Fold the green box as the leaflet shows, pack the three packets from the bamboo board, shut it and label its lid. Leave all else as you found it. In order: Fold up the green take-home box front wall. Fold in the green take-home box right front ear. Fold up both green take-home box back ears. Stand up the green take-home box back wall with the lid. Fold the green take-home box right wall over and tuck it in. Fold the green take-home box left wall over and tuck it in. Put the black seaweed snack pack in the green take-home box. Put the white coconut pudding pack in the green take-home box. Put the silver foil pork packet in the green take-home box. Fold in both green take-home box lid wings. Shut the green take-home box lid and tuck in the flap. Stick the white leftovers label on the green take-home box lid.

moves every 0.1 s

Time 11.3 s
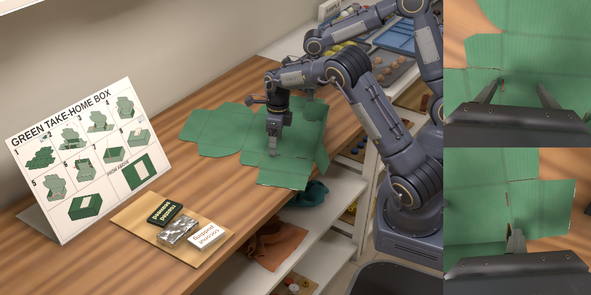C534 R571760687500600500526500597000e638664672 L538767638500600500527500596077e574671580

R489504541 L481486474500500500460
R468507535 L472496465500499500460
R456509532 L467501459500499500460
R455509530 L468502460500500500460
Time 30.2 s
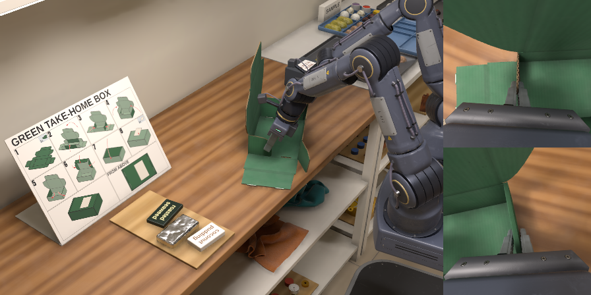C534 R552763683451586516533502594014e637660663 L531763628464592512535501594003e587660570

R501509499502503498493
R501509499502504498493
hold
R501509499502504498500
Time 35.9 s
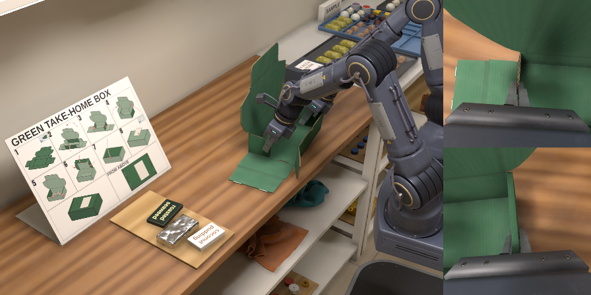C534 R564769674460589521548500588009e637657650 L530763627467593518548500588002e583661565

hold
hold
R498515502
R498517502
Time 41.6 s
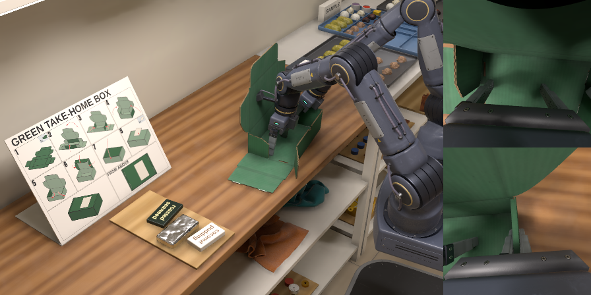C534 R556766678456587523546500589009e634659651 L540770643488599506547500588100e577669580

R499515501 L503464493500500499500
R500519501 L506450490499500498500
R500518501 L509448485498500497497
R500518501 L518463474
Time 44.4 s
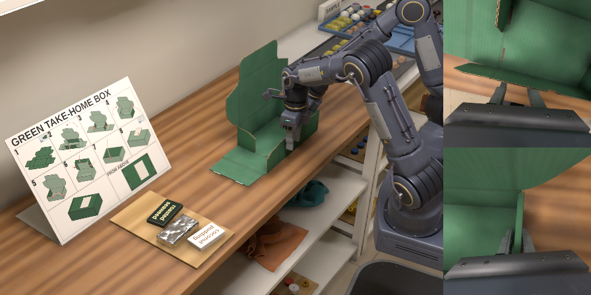C534 R555768679460589522548500587019e631660651 L551759628501600500547499588044e581663567

R500504499 L465501467500499501497
L476501457
R501505501 L484501450499499502497
R502505502 L479502451
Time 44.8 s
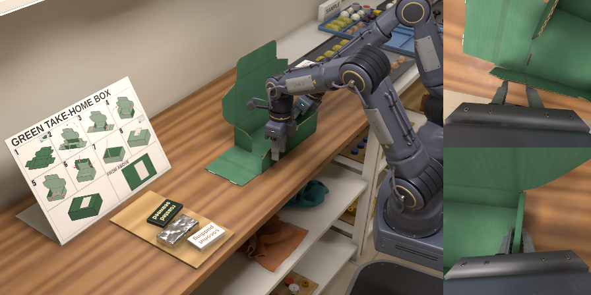C534 R555768678458588523547499588018e632660651 L538760612500600500547499588038e579662558

L467503455500499501497
R502505501502500502507 L459504457
L460504460500500500497
R502506501 L464506463
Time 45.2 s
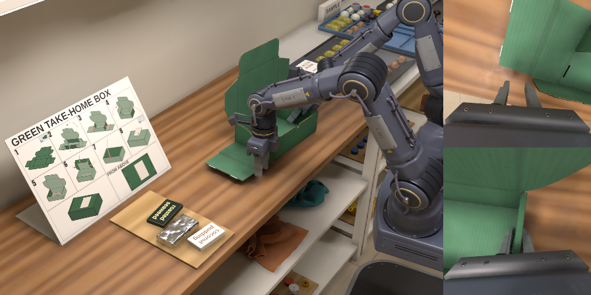C534 R555768678457587523547500589017e632660651 L522761594500600501546499589032e575663551

R502506501501500502500 L470508469499500500497
L482513482
L492516493500500500497
R502506501501500501507 L499511500
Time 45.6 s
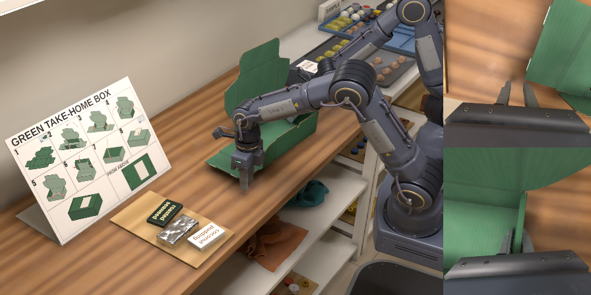C534 R555768678457587522546500589016e632660651 L514766586501600500546500589026e570667550

L501504500500500501497
hold
L501499500500500500497
L501499500500500500500
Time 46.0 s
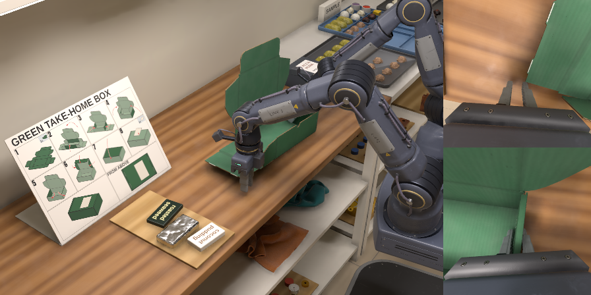C534 R555768678457587522546500589016e632660651 L514767586500600500546500589020e570667550

L501500501500500500497
hold
L501500500500500500497
L501499500
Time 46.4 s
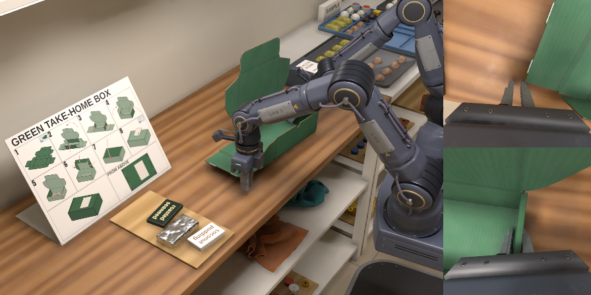C534 R555768678457587523546500589016e632660651 L514767586500600500547500589014e570667551

L501499500500500500497
hold
L501499500500500500497
hold
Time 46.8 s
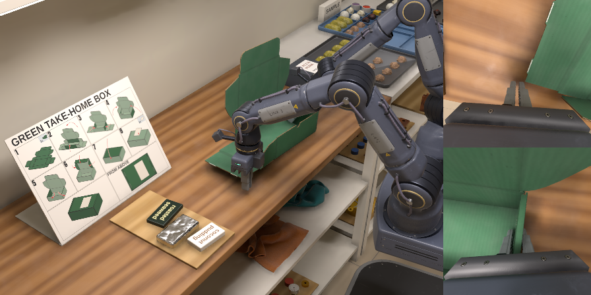C534 R555768678457587523546500589016e632660651 L514767586500600500546500589006e570667551

L500500500500500500497
hold
R501505500501500501522
R501502499 L501499500
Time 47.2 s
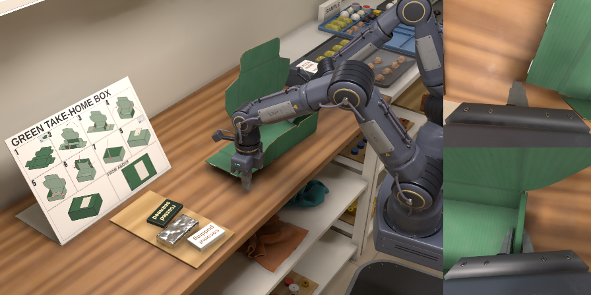C534 R555768678457587523546500589016e632660651 L513767586500600500546500589000e570667551

R500498498
R500494499
R501492500
R501493500
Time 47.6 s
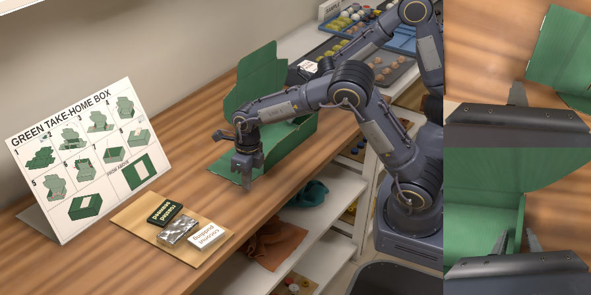C534 R555766678457587523547500589038e633659650 L513767586500600500546500589000e570667550

R501496500
R501498500500500501500
R501499500
hold
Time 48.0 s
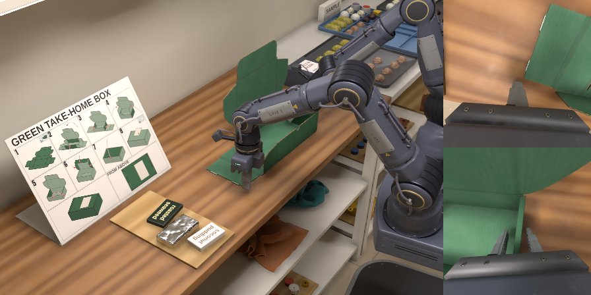C534 R555765678456587523547500589038e634658650 L513767586500600500546500589000e570667550

hold
hold
hold
R501500501
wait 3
R502501500500500500462 L501499499
R502502501 L500499498
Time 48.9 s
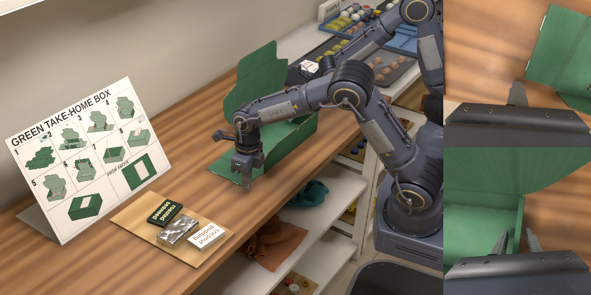C534 R555765678456587523546500589038e634659650 L513767586500600500547500589000e570667550

L500499498
R501501501 L500499498
hold
L500499499
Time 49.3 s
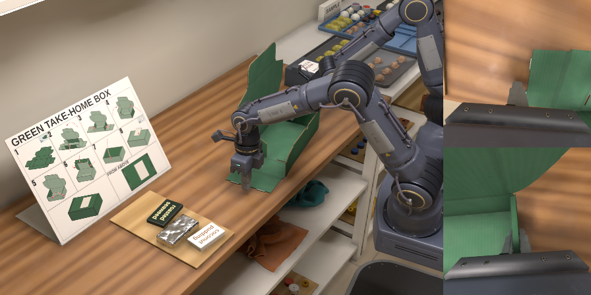C534 R555766678456587523546500589009e634659651 L513767585500600500547500589000e570667550

hold
hold
hold
R501503500 L519496501
R501506500 L538492502
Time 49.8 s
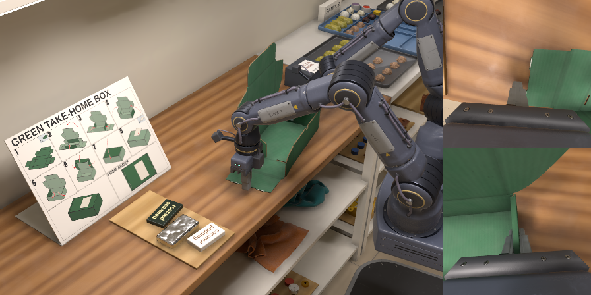C534 R555766678456587523546500589009e634659651 L515767585500600500546500589000e571666550

R501509500 L555487502
R501511500 L561487505
L561487516
R502512500 L553489530500499500500
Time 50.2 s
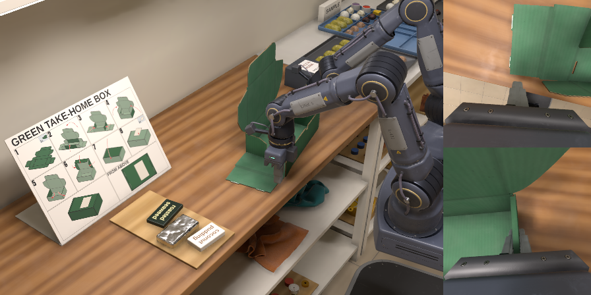C534 R555766678456587523546500589009e633659651 L538762587500600500546500589000e585658543

L541492542
L526495545
L502498532
L483499517
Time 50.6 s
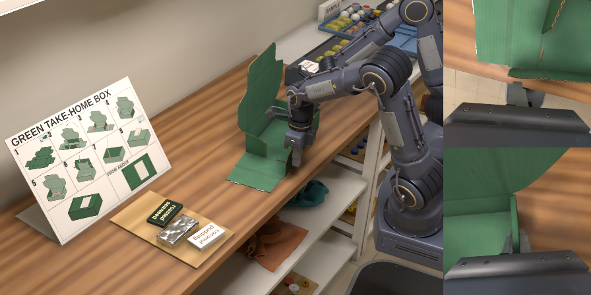C534 R555766678456587523546500589009e633659651 L550760602499600500546500589000e586658549

L472499514
L471499521
L478499530
L487500537
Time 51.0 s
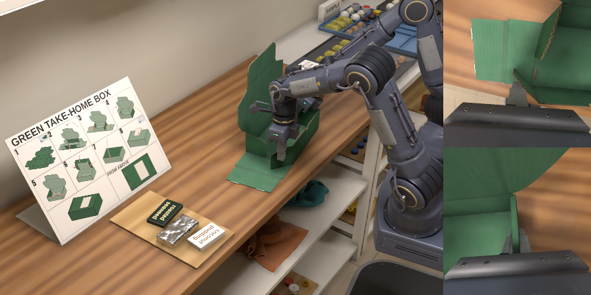C534 R555766678455586523546500589009e633659650 L539760611500600500546500589000e579661557

L501499538
L511499536
L520499529
L525500522
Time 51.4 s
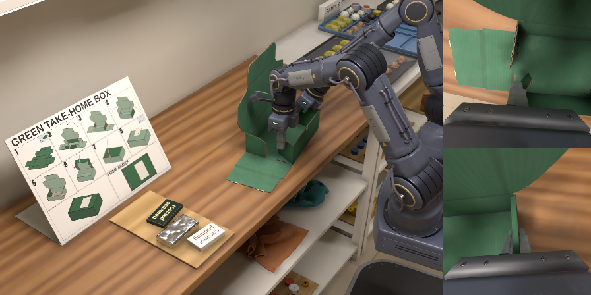C534 R555766678455586523546500589009e633659650 L542759625500600500546500589000e578664567

L525500513
L521499506
L515499502
L507500500
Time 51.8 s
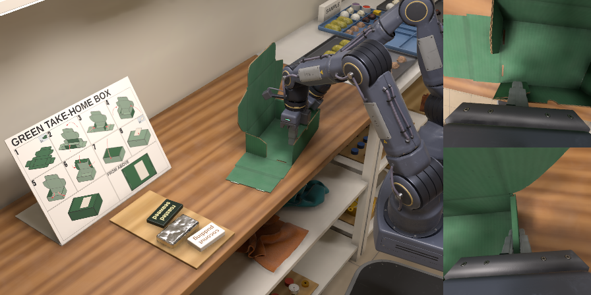C534 R555766678455586523546500589009e633659650 L551759629499600500546500589000e581662568

L490500497
L474500492
L466500480
L470500468
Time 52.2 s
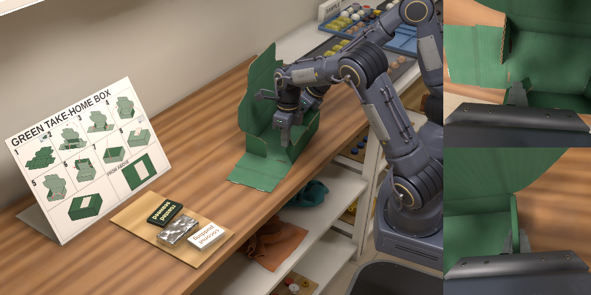C534 R555766678455586523546500589009e633659650 L543760626500600500546500589000e578664567

L479500457
R502511500 L485501452
R502510500 L478502452
R502508500 L467502455
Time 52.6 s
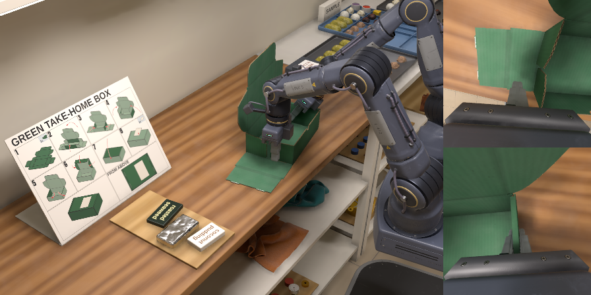C534 R555766678455586523546500589009e633659651 L534760607500600501546499589000e578662556

R502506500 L460503457
R502505500 L459504459
L464506464
L470508469
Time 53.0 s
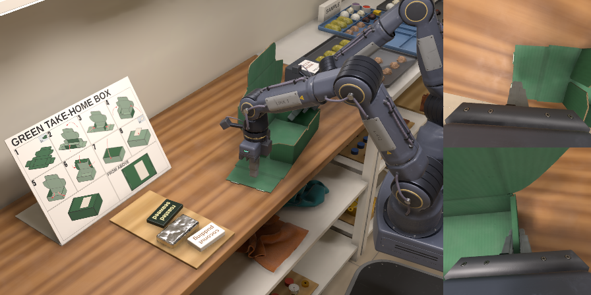C534 R555766678455586523546500589009e634659650 L519762593500600501546499589000e573665551

L482512481
L493515493
L500511500
hold
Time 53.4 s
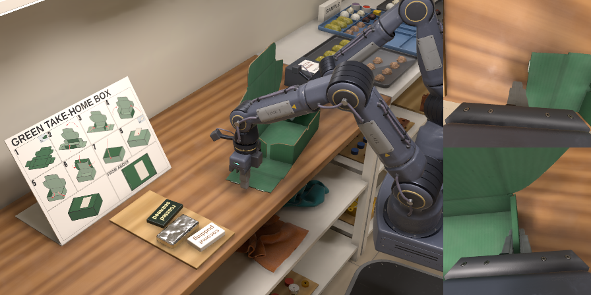C534 R555766678455586523546500589009e634659650 L512767586500600500546500589000e569668550

hold
hold
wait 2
L500499501
hold
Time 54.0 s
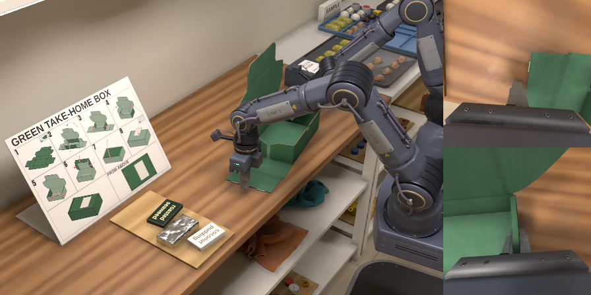C534 R555766678455586523546500589009e634659650 L512767586500600500546500589000e569668551

hold
hold
R502505500497500501500 L502501501
R502504500494500502500 L502502502
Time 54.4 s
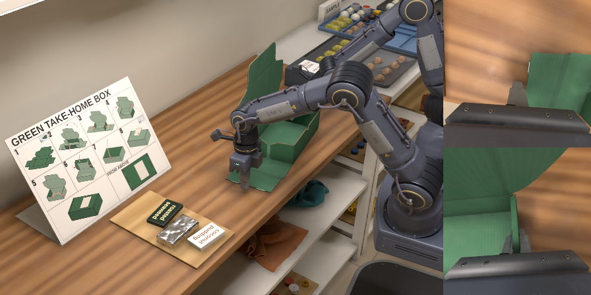C534 R555766679454586521546503589009e634659651 L512767587500600500546500589000e569668551

R502504501494500502500 L502502503
R502504500496500501500 L502501504500500500514
L504499507501500499500
L506495510504500498528
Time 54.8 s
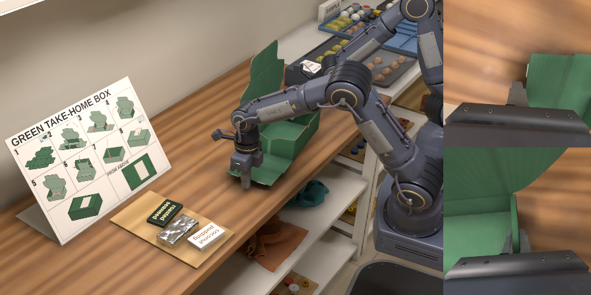C534 R555766679452586518546507588009e636659656 L513768588500600501546499589000e569668551

R501504500500500499500 L507488512508500496500
R501504498501500499500 L508481515512500494530
R499504495501500499500 L511475521515501493500
R499504493500500499500 L512472523516500493517
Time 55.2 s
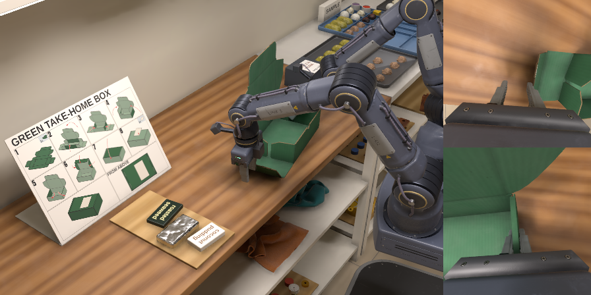C534 R555766680455586522547502588009e634659653 L516760594509598517545481587048e570667547

R500504494500500499500 L513470524515500493500
R500504496501500499500 L514470528514500493515
R500504497501500499500 L516476532514500493500
L517484533514500493500
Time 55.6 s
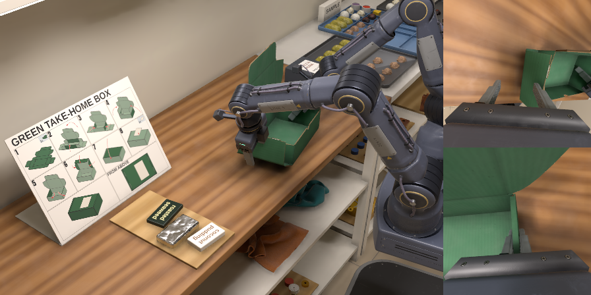C534 R555766679456586524547500588009e634659650 L522749605518591536542459581070e571666544

L517495533513500493500
L517503533513500494500
L517509531512500495500
L515510527509500496490
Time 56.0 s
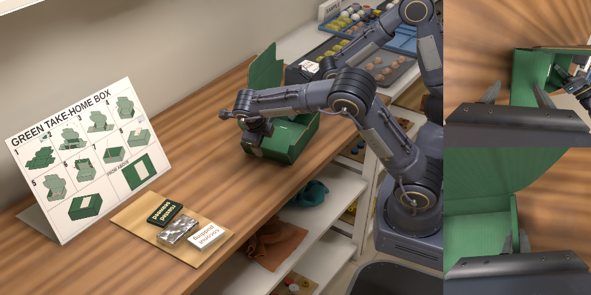C534 R555766679456586524547500588009e634659650 L529750618526582551538442573070e569668543

L514510525503500498500
L512507523498500501500
L511505521493500504500
L509505518489500507500
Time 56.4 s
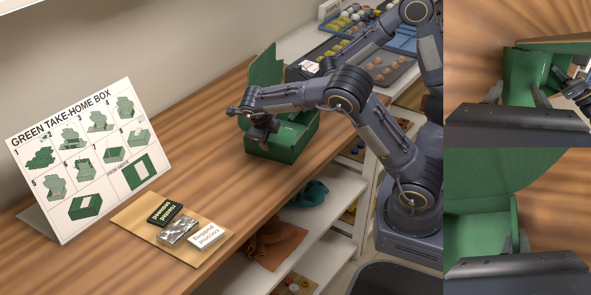C534 R555766679456586524547500588009e633659650 L533753627524584548539446575060e568669548

L506505514488500512500
L502505509490499517495
L498506505493498519500
L496508503494498520491
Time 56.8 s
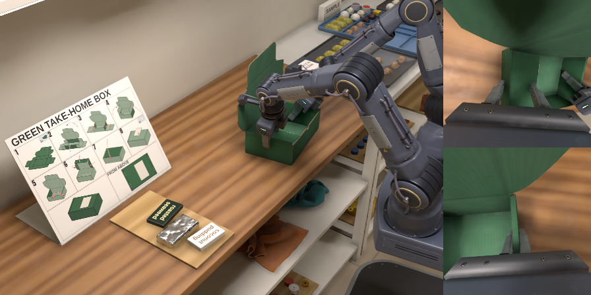C534 R555766679456587524547500588009e633659650 L534756631502593537547466582049e574664555

L494511502494498519500
L493513503495497519490
L492515501495496519489
L493517502496495519490
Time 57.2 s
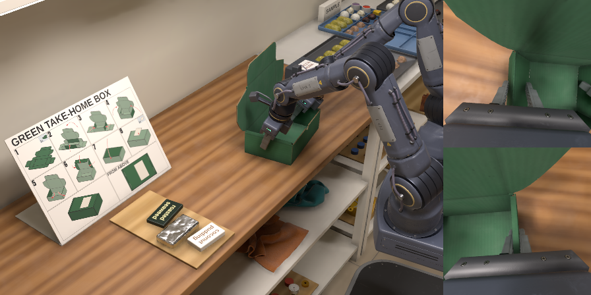C534 R555766679456587524548500588009e633659650 L530760631475592529550487586031e581661561

L493517500495494519490
L494516500496495517471
L495511497498497511500
L496509496
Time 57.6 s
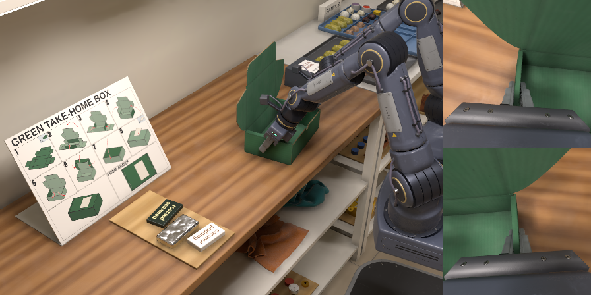C534 R555766679456586524548500588009e633659650 L528764629456587524547500588010e592659574

L497508496
L497507496
L497507496
hold
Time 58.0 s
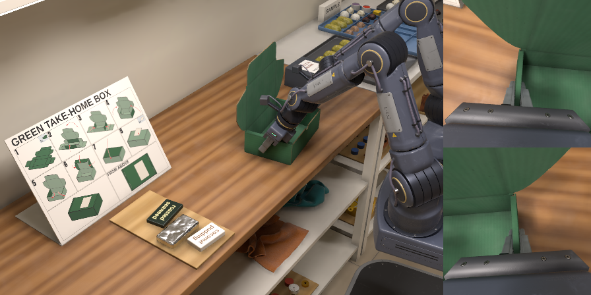C534 R555766679456587524548500588009e633659650 L528764629456587524548500588008e591659573

hold
hold
R500507497500498500507 L497509497500497500507
R500510497500497500500 L497512496
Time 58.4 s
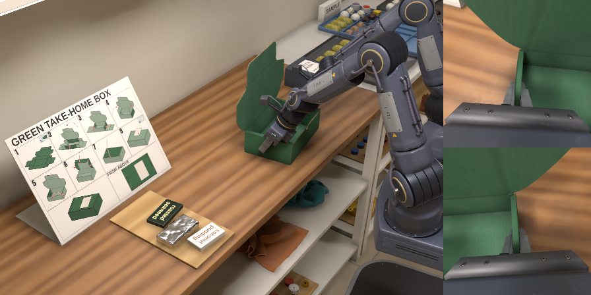C534 R556766679456587524548500588009e633659650 L528764629456586524547500588008e591659573

R500513497 L497517496
R499514497500498500507 L497521496
R499513498 L497524496499498499507
R499514499 L498519497
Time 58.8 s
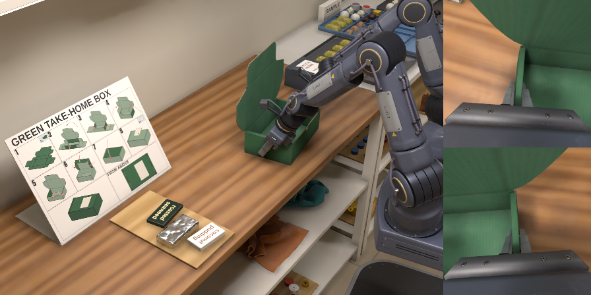C534 R556768679457587523547499588010e632660650 L528767629456587524546499589010e591660576

R499514499 L497518497
L497517497
R498514499
L496515498
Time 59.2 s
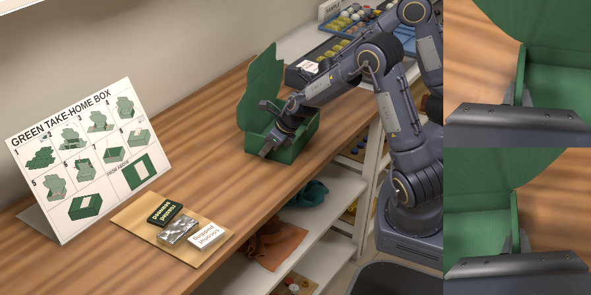C534 R556768679457587523547500588010e631660651 L528768629457587523546499589010e589661576

hold
hold
R498501500500500500500 L498501500500500500500
hold
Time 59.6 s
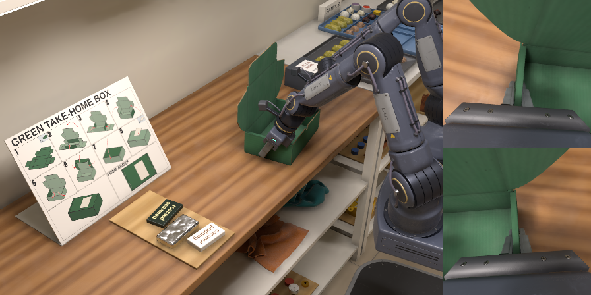C534 R556768679458588523547499588010e632660651 L528768629458588523546499589010e589661575

L498501501
hold
hold
R501499499500500500500 L501499499500500500500
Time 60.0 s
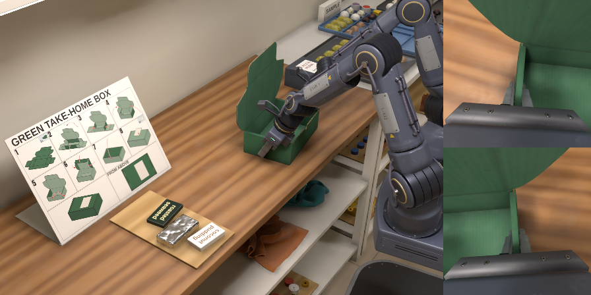C534 R555768679458588523547500588009e632660651 L527768629458588523546499589009e589661575

hold
hold
hold
R501500500500500500519 L501500500500500500518
hold
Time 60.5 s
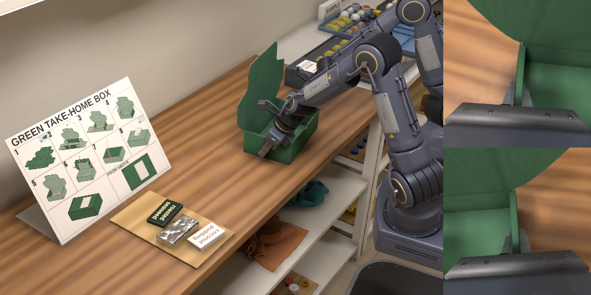C534 R555768679459588522547500588009e632660652 L528768629459588523547499588009e589661574

hold
hold
hold
hold
